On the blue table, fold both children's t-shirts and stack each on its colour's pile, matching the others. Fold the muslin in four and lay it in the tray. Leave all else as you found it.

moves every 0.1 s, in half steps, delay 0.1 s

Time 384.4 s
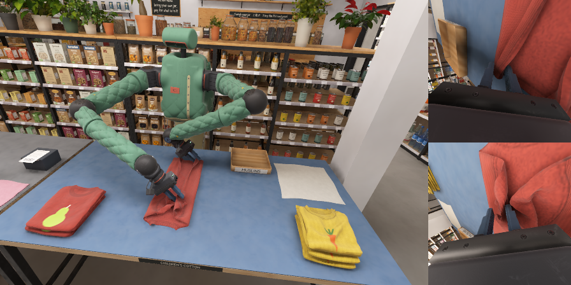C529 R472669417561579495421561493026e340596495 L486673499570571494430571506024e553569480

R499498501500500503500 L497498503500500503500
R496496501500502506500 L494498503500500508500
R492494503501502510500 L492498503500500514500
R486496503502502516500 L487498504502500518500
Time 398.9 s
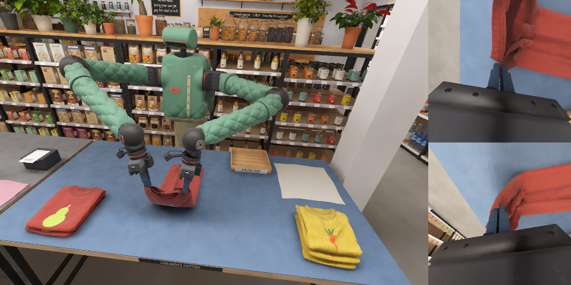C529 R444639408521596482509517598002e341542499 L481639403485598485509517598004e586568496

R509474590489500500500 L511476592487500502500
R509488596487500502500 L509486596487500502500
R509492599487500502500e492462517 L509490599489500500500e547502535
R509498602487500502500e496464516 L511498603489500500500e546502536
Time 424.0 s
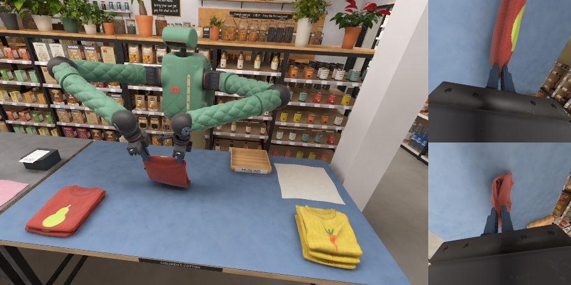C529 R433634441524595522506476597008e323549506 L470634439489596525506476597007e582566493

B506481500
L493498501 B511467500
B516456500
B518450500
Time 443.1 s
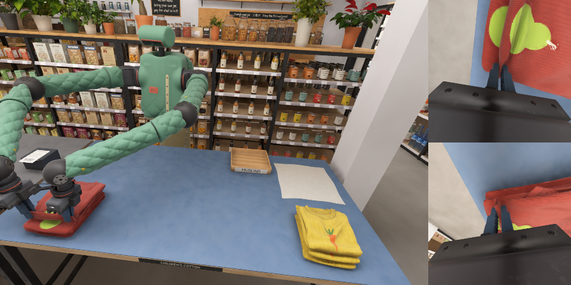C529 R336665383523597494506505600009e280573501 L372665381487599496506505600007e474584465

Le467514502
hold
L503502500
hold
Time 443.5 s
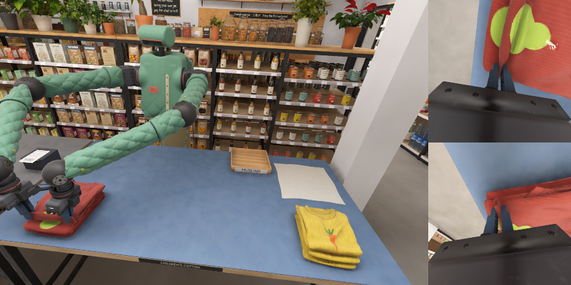C529 R336665383523597494506505600009e280573501 L372665380487599496506505600007e473584465

R503500500
hold
L503502500
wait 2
R503500500499500501513 L503502500499500501514
R503500494 L503502494
R501500487499500499526 L503502489500498500528
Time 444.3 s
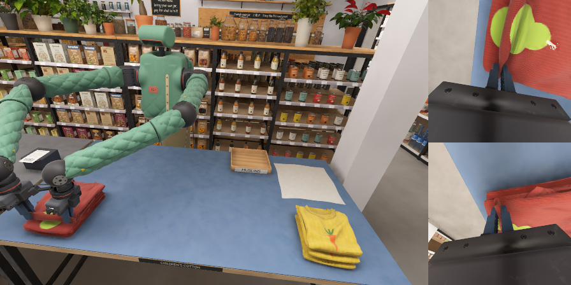C529 R336665383522597494506505600009e280573500 L372665380487599496506505600007e473584465

R503500486 L500498489
R501500490500500500511 L501496490497500500511
R500500489499500501500 L500498489
R501500490 L501498490
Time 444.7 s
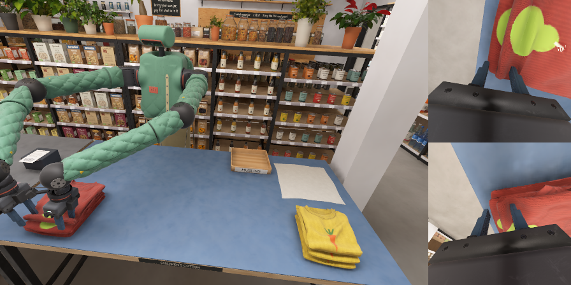C529 R336665379523597494506504600046e283575498 L372665377487599496506505600046e470585466

R501500493 L503498494500500500500
R503500497
R503494500 L501494501
R503486500 L501484501
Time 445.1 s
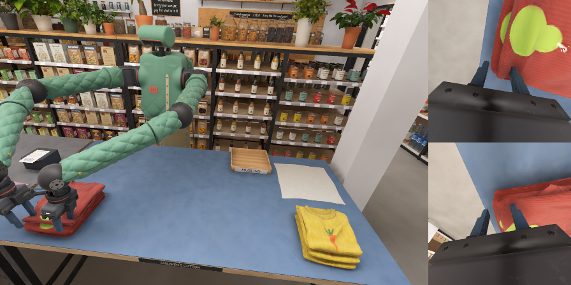C529 R335665378523597494506504600046e284575498 L372665376487599496506505600046e469585466

R503474500 L503472503
R503460503 L503460503
R504450504500500500500 L503452503e473490502
R503448506e523494486 L503450506501500501500e467488502
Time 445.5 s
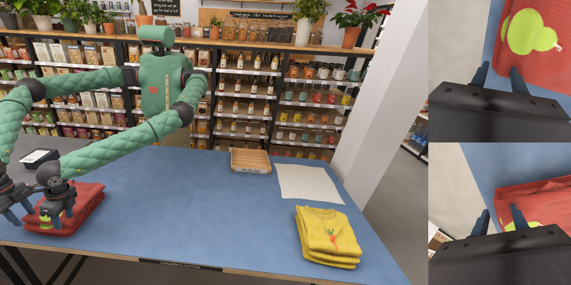C529 R335660378523597494506505600046e283571499 L372660375487599496506505600046e470581465

R500450506503500500500e523494486 L503448506503500500500
R501450504503500500500e524494484 L501450507504500499500
R503452508504500501500 L503454508506500500500
R501450510506500500500 L503454511
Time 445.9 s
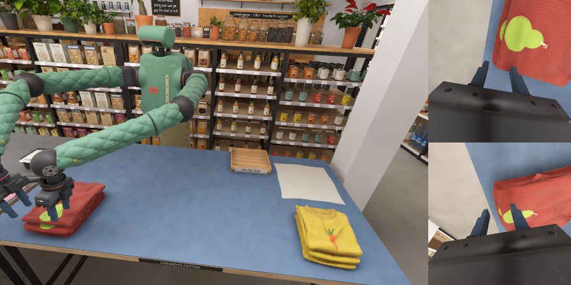C529 R336651378523597495506503600046e283567499 L372651376487599498506503600046e470577465

R503454514506500500500 L504454513506500500500
R503456517506500500500 L503452517506500500500
R504454521507500499500 L500456523506500500500
R503456525508500500500 L503458525507500499500
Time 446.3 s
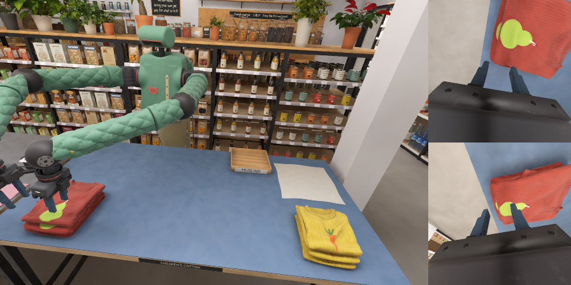C529 R336641381523597500506499600046e281561501 L372640379487599502506499600046e473572465

R503458528507500501500 L503458528507500499500e480496503
R503464525506500500500 L504462527506500500500e480492500
R504472521 L504472521504500501500
R504482516503500500500 L504484516503500500500
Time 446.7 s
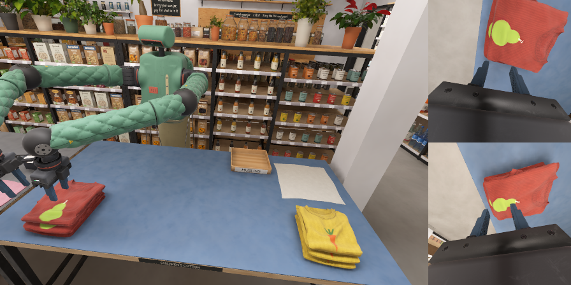C529 R336633386523597504506494600046e279557503 L372632384488599506506494600046e475567466

L503490508
hold
hold
hold
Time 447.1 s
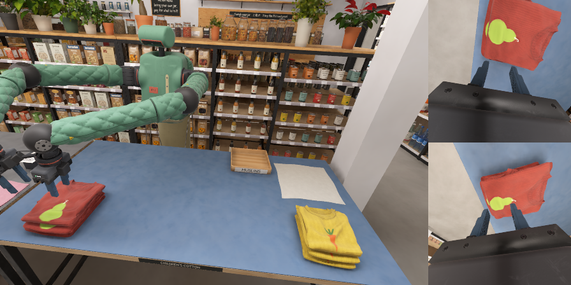C529 R336632387523597505506493600046e279557503 L372631385488599507506493600046e475567466

hold
hold
R501494504
R501494504 L503496503
hold
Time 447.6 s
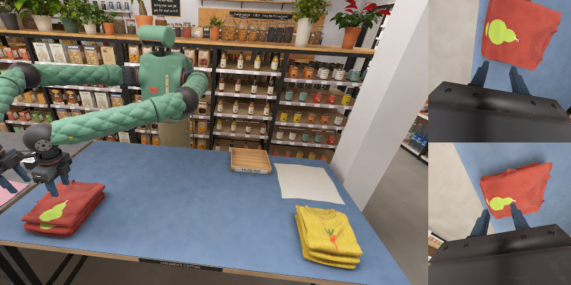C529 R336631387523597505506493600046e279557503 L372631385488599507506493600046e475567466

R503496503
hold
L503496503
B499502501
B497509504
B493520509
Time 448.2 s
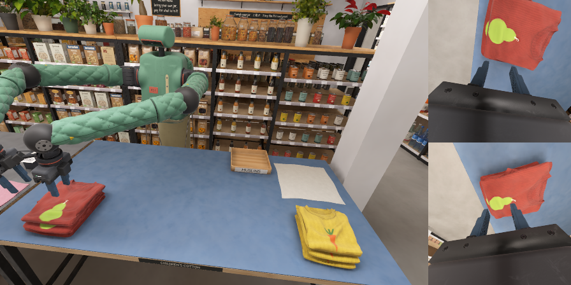C529 R338632387524597506505493600046e281557503 L375631385488599507505493600046e478567466

B489530513
L514492506500500503500 B486538517
B484546521
L507492507 B481554525
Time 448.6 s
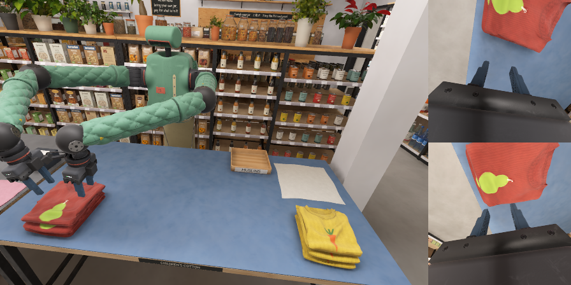C529 R367631388523597507500493600046e303555501 L404631388487599507500493600046e505566474

B478560528
B477561529
B475563531
B476562530
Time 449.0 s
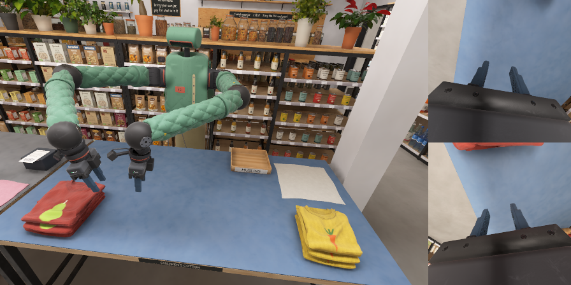C529 R415631393522597509492493599046e341557499 L452631396486599506492493599046e542567490

B477560530
B478558529
B481551525
B484544521
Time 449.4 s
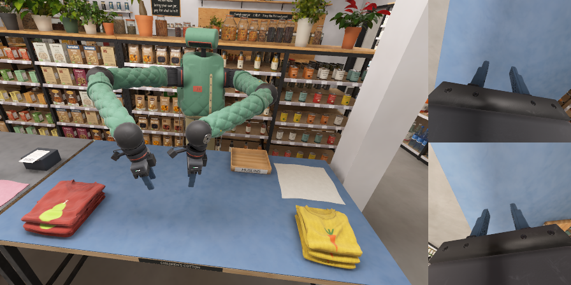C529 R459631400521597510484493598046e376557501 L495631406486599505484493598046e577567507

B486537518
B490527513
B494516508
hold
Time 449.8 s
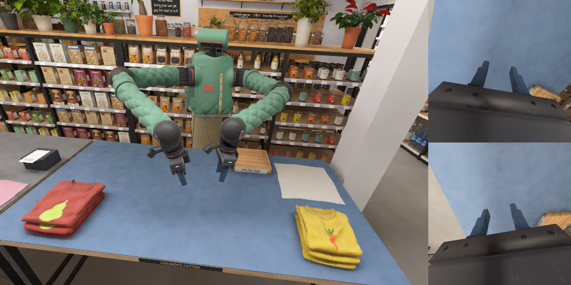C529 R480631406521597511480493598046e392557502 L516631413486599504480493598046e592567516

hold
hold
hold
hold
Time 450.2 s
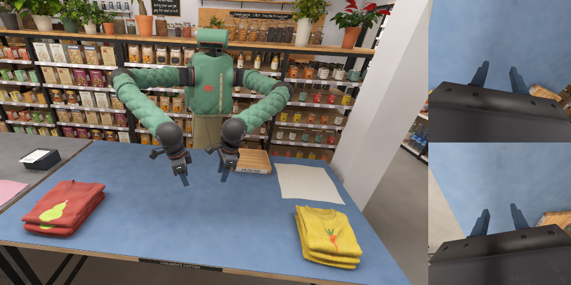C529 R480632405521597512480493598046e395557502 L516631413486599504480493598046e594567518

hold
hold
R500496503
L499498501
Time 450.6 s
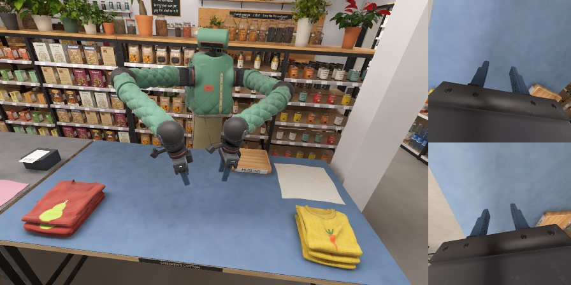C529 R481631406521597511479493598046e395557502 L517631413486599504479493598046e595567518

hold
R504496504 L504496507
R510496507 L509496511500498500500
R518494510499496501500 L516496518500496500500
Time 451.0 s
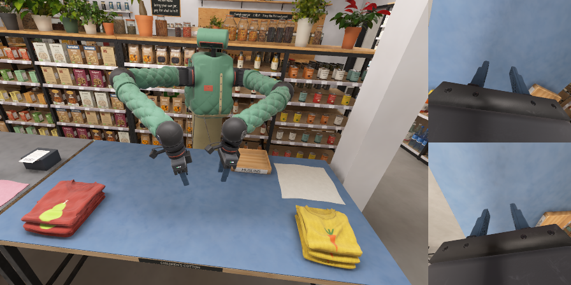C529 R481631406521597511480493598046e395557502 L517631414486599504479493597046e596567518

R530494512499494501500 L523496528500494500500
R541496515497492500500 L534496539500492500500
R555498521497488500500 L546496553500490497500
R567498526497484500500 L554498565500486497500e562494522
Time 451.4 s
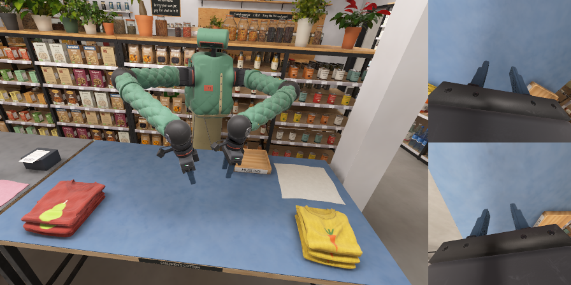C529 R490631409520597511473495596046e398556501 L524631422487599503473494596046e608566522

R579498530496482501500 L563498573500482497500
R587498532496482501497e572508475 L570498580501480499497
R592498532496480501500 L574500584501480499500
R591500530496478501500 L573502583503480497500
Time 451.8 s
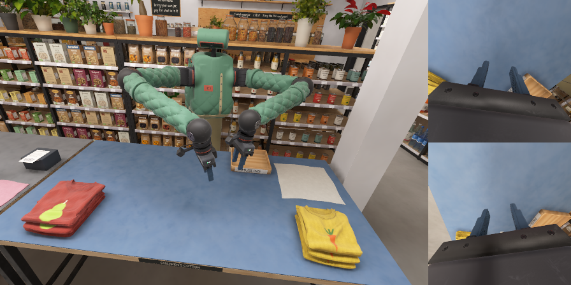C529 R508631415517598511460497592043e408555498 L538631438488599501460494591043e629561532

R588504530496478501500 L569504581501478496500e570496543
R586502529496478501500 L567502580501478496500
R582502528496478501500 L566502576501478496500
R579504528496478501500e579518485 L564504572503478497500
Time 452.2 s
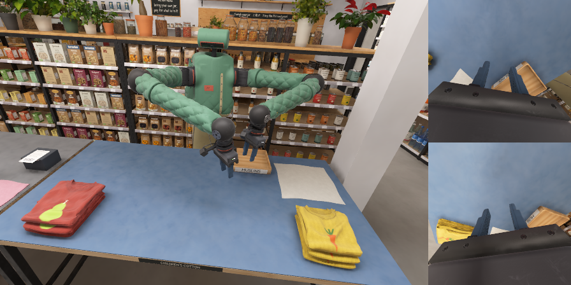C529 R526633421514598511445499584043e421556495 L552633455491600499445496583043e646559544

R578504526496480501500e579514488 L563506570503478497500
R577504525494480500497e579516488 L560504567501478496497
R574506525494478500500 L557504565501478496500
R567506524496478501500 L553506560500480497500
